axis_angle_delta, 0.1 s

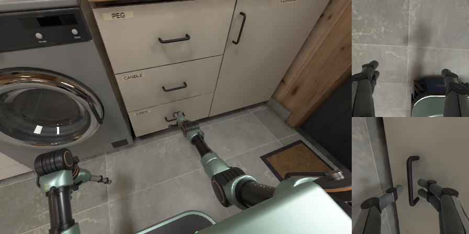R 710 -245 229, 81 0 -59, 59 0 81, 30, tips 0 -24 145, 12 23 147, -12 23 147. L 432 237 295, 0 0 -100, 0 -100 0, 126, tips 0 75 145, 12 -74 147, -12 -74 147. Base. Head -20 48. Camera 126 -27 949, 63 -23 -74, -34 -94 0

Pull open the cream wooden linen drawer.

right position: 0.6 0.0 -0.3; rotation: 0.00 0.06 1.00 0.2; gripper: 3.1; thumb: 0.0 0.0 0.0; index: 0.0 0.0 0.0; middle: 0.0 0.0 0.0
left position: 0.0 0.0 0.0
base: 0.0 0.0 0.0
